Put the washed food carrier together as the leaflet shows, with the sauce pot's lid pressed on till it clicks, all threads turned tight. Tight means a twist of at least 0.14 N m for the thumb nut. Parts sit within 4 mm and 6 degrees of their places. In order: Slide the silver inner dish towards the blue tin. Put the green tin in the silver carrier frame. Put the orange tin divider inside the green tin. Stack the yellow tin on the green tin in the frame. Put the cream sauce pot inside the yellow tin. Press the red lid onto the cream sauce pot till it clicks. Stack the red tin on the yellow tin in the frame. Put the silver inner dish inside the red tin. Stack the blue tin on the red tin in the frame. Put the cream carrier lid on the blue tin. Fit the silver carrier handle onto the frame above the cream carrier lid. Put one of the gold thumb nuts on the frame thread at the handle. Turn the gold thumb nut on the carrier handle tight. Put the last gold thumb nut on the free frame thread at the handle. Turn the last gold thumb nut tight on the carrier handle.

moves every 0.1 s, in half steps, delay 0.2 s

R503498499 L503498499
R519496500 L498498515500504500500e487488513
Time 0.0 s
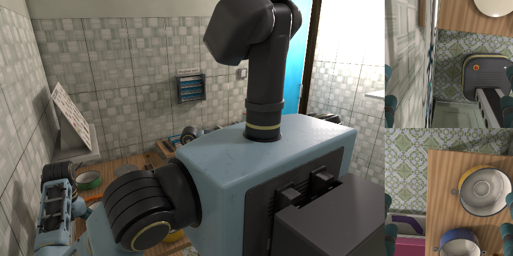C522 R491647454500600500414500450112t519434631i519566631m481566631r481434631e566596440 L402642387500600500586500550112t519566631i519434631m481434631r481566631e428614320

R543490502 L493496543500510500500e473472530
R578484507 L483494579500518500500e458452559
R608476511 L476494609500526500500e456438588
R630474513 L471492630502530501500e470436615
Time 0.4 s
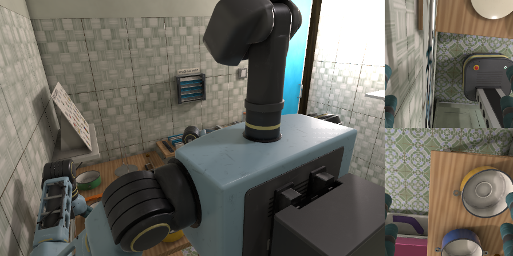C522 R496646454500600500414500450112t519434631i519566631m481566631r481434631e571596441 L400642393501600499589500546112t519566631i519434631m481434631r481566631e424610324

R640472512 L468490639502532501500
R643470511 L467488644503534502500
R643468511 L468488646503536502500
R643468511 L482474639503538502500
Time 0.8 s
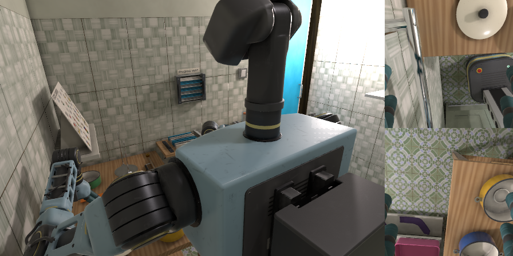C522 R516641456499600501414500450112t519434631i519566631m481566631r481434631e592593440 L395641414501600499595499531112t519566631i519434631m481434631r481566631e421600344

R642470513 L506454630502540504500
R640470512 L540432604502540504500
R643470511 L571414576502538504500
R642468508 L598416543502538504500
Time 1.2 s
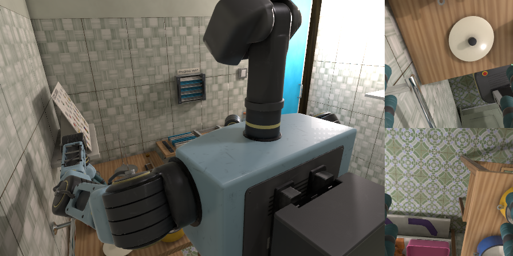C522 R538637458499600500414500449112t519434631i519566631m481566631r481434631e612585435 L395636436501600499599499511112t519566631i519434631m481434631r481566631e428585367

R640466507 L617428515502538501500
R639466509 L631452488502538501500
R638468511 L637474470501536498500e494552468
R637468512 L641490459501536498500e484542460
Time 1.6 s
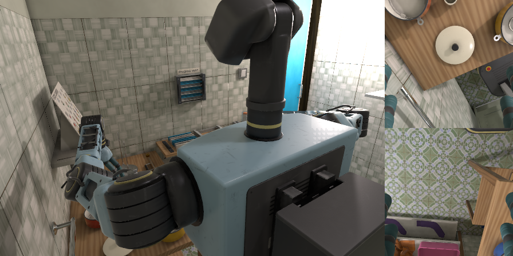C522 R561632460499600500414500449112t519434631i519566631m481566631r481434631e629569424 L412624441499600500599501490112t519566631i519434631m481434631r481566631e431587368

R638468511 L644498454499536497500e478522463
R638466511 L647502450498536496500e476504469
R638468511e523428423 L645502449498534496500e477490479
R628470509e517446433 L645502449498534496500e480480490
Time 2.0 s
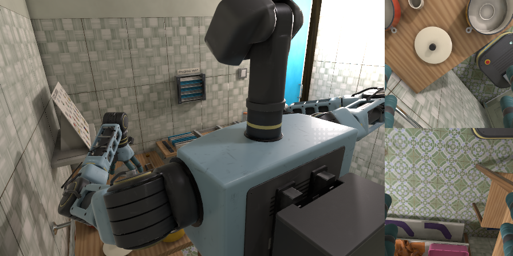C522 R583627462500600500414499449112t519434631i519566631m481566631r481434631e637552411 L434622435498600501595502470112t519566631i519434631m481434631r481566631e427592362

R610474508 L645502449498534496500e485470502
R579480505 L645502449498534496500e490460513
L644502451498534496500e496452523
R517494499 L633500454498532496500e503448530
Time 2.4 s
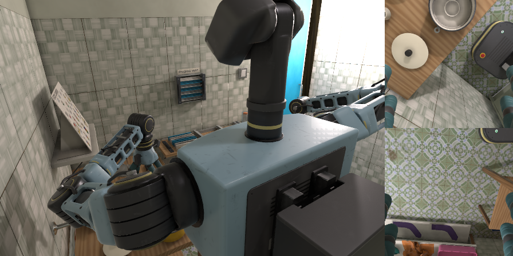C522 R602623464499600500414499449112t519434631i519566631m481566631r481434631e639544401 L457622427499600501588502453112t519566631i519434631m481434631r481566631e425588361

L614500459498528496500e509456531
L582500468498520496500e511470525
L547500479
L521500489
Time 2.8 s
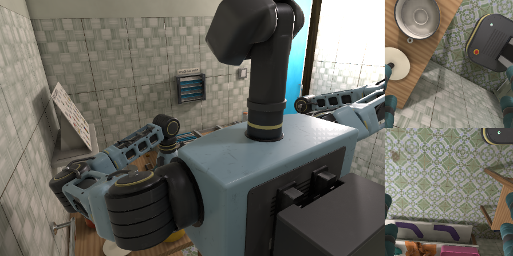C522 R604623464500600500414500450112t519434631i519566631m481566631r481434631e639544400 L476622421499600500579501439112t519566631i519434631m481434631r481566631e425581366

R499498497
hold
hold
hold
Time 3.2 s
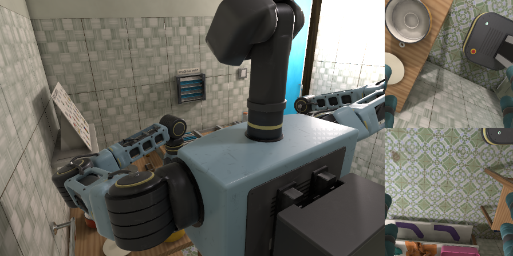C522 R604623464500600500414500450112t519434631i519566631m481566631r481434631e639544400 L479623420500600500578500438112t519566631i519434631m481434631r481566631e426580366

hold
R499498495 L500498496
hold
R499496495 L499498495
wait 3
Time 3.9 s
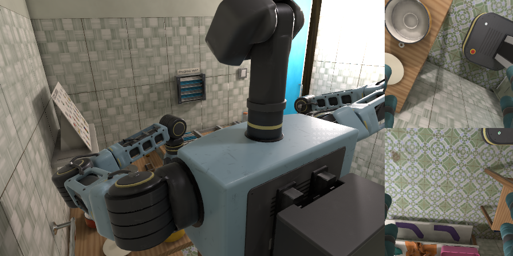C522 R604623464500600500414500450112t519434631i519566631m481566631r481434631e639543400 L479622420500600500578500438112t519566631i519434631m481434631r481566631e426580366

hold
B501496500
B503491501
R501500498 B506484502
B508478503
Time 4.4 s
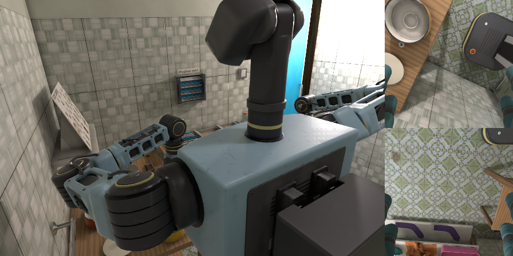C522 R604622464500600500414500450112t519434631i519566631m481566631r481434631e640543401 L479622420501600500578500438112t519566631i519434631m481434631r481566631e427580367

B510472504
B511466505
B513461505
B515456506
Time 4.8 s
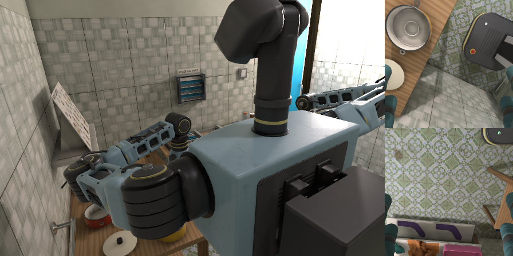C522 R609622471500600500414500449112t519434631i519566631m481566631r481434631e645544408 L484622426501600500579499438112t519566631i519434631m481434631r481566631e432580373

B517452506
B518448507
B519445508
B520441508
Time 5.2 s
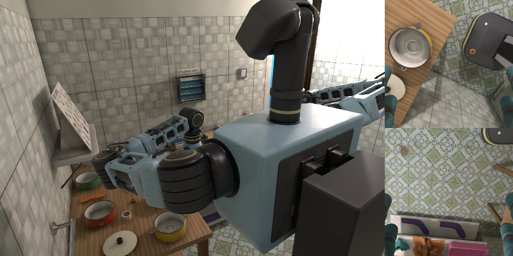C522 R621622489500600500415500447112t519434631i519566631m481566631r481434631e659544429 L497622442500600500580500440112t519566631i519434631m481434631r481566631e447580389

B521439508
B522438508
B522437509
B522436509
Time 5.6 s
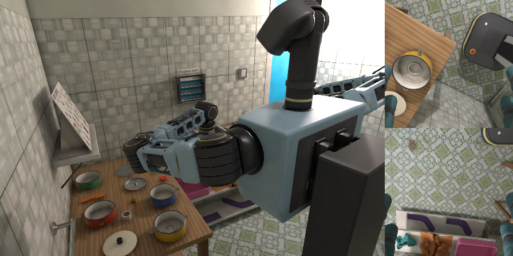C522 R634623512500600500416500445112t519434631i519566631m481566631r481434631e674544453 L512622461500600500581500442112t519566631i519434631m481434631r481566631e463580408

B522437508
B521438508
B521440508
B520442508
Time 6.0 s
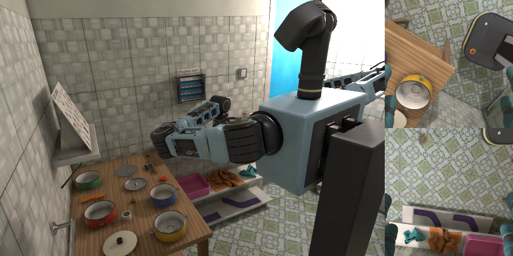C522 R648623536500600500418500443112t519434631i519566631m481566631r481434631e690543477 L527622483500600500583500444112t519566631i519434631m481434631r481566631e480580427

B519445507
B518448507
B517452507
B515457506
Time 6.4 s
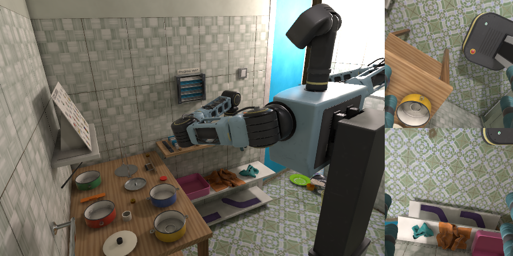C522 R660623558500600500419500441112t519434631i519566631m481566631r481434631e703543500 L540622502500600500584500446112t519566631i519434631m481434631r481566631e494580445

B513462505
B511467504
B509473504
B507479503
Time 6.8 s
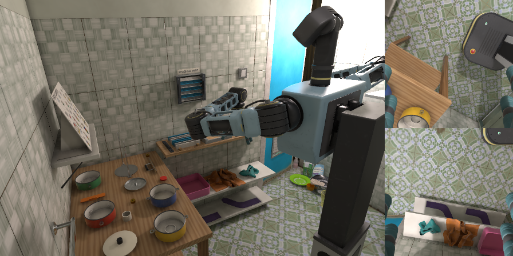C522 R669623574500600500420500440112t519434631i519566631m481566631r481434631e712543516 L550622516500600500585500447112t519566631i519434631m481434631r481566631e503580457

B505485502
B503491501
B502497500
B504499500
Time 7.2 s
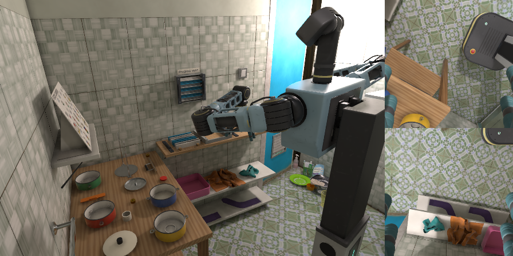C522 R672623582500600500421500439112t519434631i519566631m481566631r481434631e715543522 L554622523500600500585500448112t519566631i519434631m481434631r481566631e507580463

B510499501
B516497503
B522496503
B528495504
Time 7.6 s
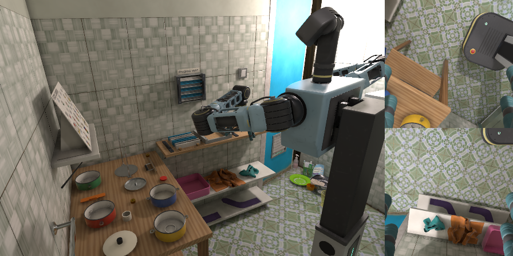C522 R671622583500600500421500439112t519434631i519566631m481566631r481434631e713544526 L553622524500600500585500448112t519566631i519434631m481434631r481566631e506580466

B533495504
B538494505
B543493505
B547492506
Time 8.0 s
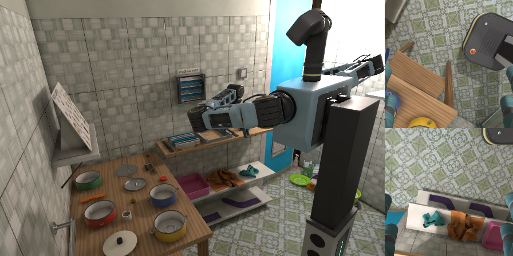C522 R665623594500600500421500438112t519434631i519566631m481566631r481434631e708544535 L547622534500600500586500449112t519566631i519434631m481434631r481566631e501580473

B550491507
B554491507
B557491507
B559491507
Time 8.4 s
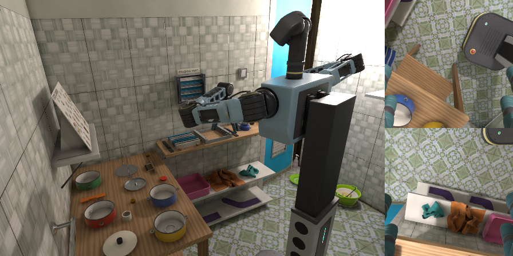C522 R653622612500600500422500437112t519434631i519566631m481566631r481434631e697544554 L536622549500600500587500450112t519566631i519434631m481434631r481566631e492580488

B560490508
B562490508
B562490508
B562490508
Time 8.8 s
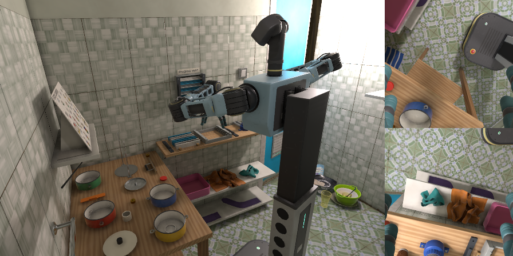C522 R635622637500600500424500435112t519434631i519566631m481566631r481434631e679543584 L520622572500600500588500452112t519566631i519434631m481434631r481566631e475580512

B561489508
B560490508
B559490508
B556491507
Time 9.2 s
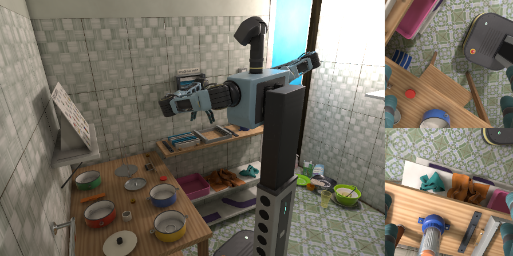C522 R619623661500600500425500433112t519434631i519566631m481566631r481434631e664543608 L505622593500600500589500454112t519566631i519434631m481434631r481566631e461580532

B553491507
B549492507
B546493506
B541493505
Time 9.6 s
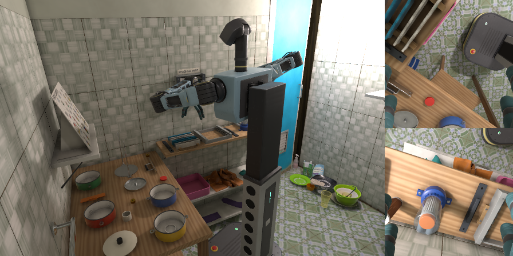C522 R603623682500600500427500432112t519434631i519566631m481566631r481434631e650543629 L490622612501600500590499456112t519566631i519434631m481434631r481566631e449580549

B536494504
B531495504
B526496504
B520496503
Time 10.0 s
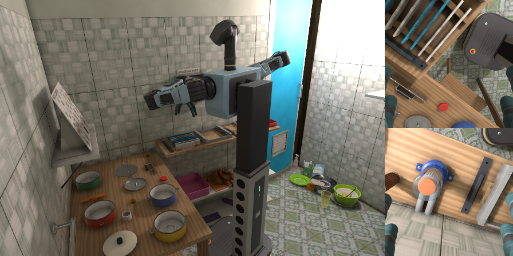C522 R592623695500600500428500431112t519434631i519566631m481566631r481434631e642543641 L481622623501600500591499458112t519566631i519434631m481434631r481566631e442580558

B514497502
B508499501
hold
hold
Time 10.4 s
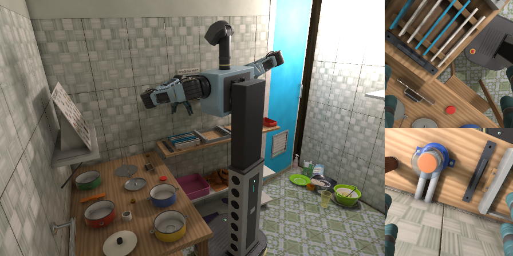C522 R586623703500600500428500430112t519434631i519566631m481566631r481434631e635543649 L475622631501600500591499458112t519566631i519434631m481434631r481566631e436580565

hold
hold
hold
hold
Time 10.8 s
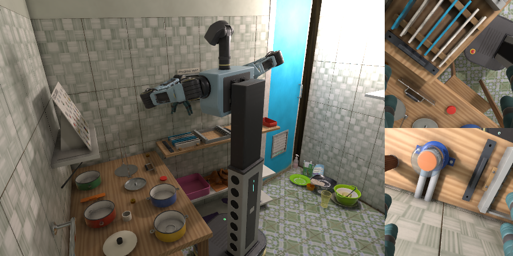C522 R586622703500600500428500430112t519434631i519566631m481566631r481434631e635543650 L475622630500600500591500458112t519566631i519434631m481434631r481566631e436580565

R499504497e499508502 L499506497e500506500
R500516496e500520500 L500518496e500520500
R501534494e499538502 L501536494e502538501
R500552496e498550503 L500552496e502552501
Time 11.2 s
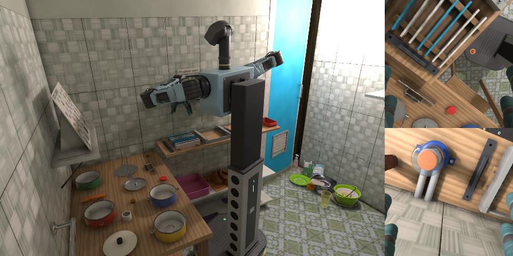C522 R585623704500600500428500430112t519434631i519566631m481566631r481434631e635544650 L475623631500600500591500458112t519566631i519434631m481434631r481566631e436581565

R499564497e499558506 L499564497e502560501
R499564497e497558505 L498564499e502558501
R499560497e498558503 L499562497e500558500
R500558496e499560502 L500558496e500558500
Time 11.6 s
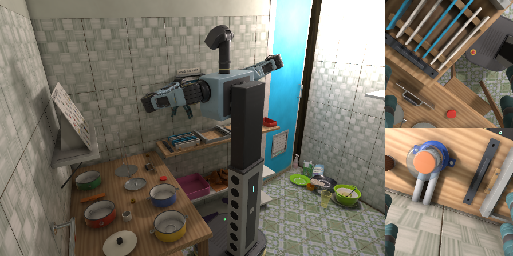C522 R585632703500600500429500430112t519434631i519566631m481566631r481434631e635553650 L475631630500600500591499458112t519566631i519434631m481434631r481566631e436590565

R500556496e499560502 L500556496e502558501
R502552497e499558502 L499554497e501556503
R501554498e499558502 L499554497e501556503
R501548498e500560500 L501550498e501554503
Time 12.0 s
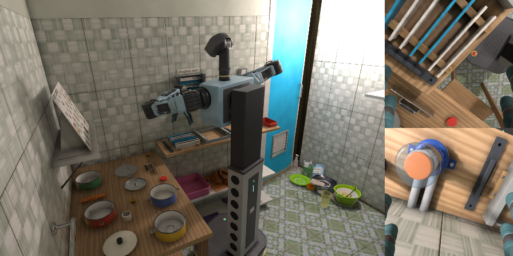C522 R585641703500600500428500430112t519434631i519566631m481566631r481434631e635562650 L475641630500600500591500458112t519566631i519434631m481434631r481566631e436599565

R499538497e501552498 L499538497e501546503
hold
hold
hold
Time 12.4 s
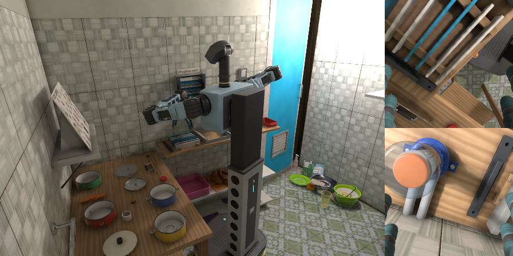C522 R586649703500600500428500430112t519434631i519566631m481566631r481434631e635570650 L475649630500600500591500458112t519566631i519434631m481434631r481566631e436607565

hold
L485510475503496499500t500498500i500502500m500502500r500498500
L468520453507490497500t500488500i500512500m500512500r500488500
L444532422512484496500t500488500i500512500m500512500r500488500
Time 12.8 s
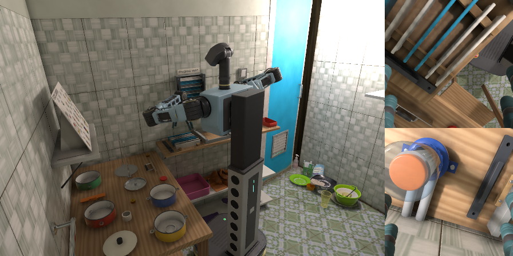C522 R586649703500600500428500430112t519434631i519566631m481566631r481434631e635570650 L474649630500600500591500459112t519566631i519434631m481434631r481566631e436607565

L427540400515480495500t500489500i500511500m500511500r500489500
L419544386517478494500t500489500i500511500m500511500r500489500
L415546381517476494500t500489500i500511500m500511500r500489500
L417548382516476496500t500489500i500511500m500511500r500489500
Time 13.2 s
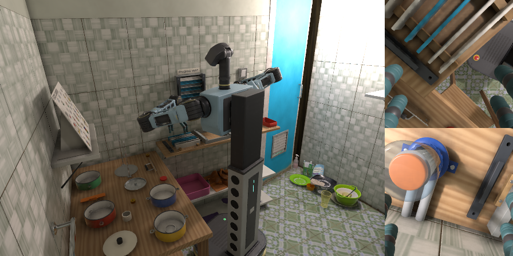C522 R585649703500600500428500430112t519434631i519566631m481566631r481434631e635570650 L466654619503600507594500466090t519553631i519446631m481446631r481554631e431610551

L417548385516476496500t500489500i500511500m500511500r500489500
L419546386515476498500t500489500i500511500m500511500r500489500
L419544386515478498500t500489500i500511500m500511500r500489500
L421544387515478498500t500488500i500511500m500511500r500489500
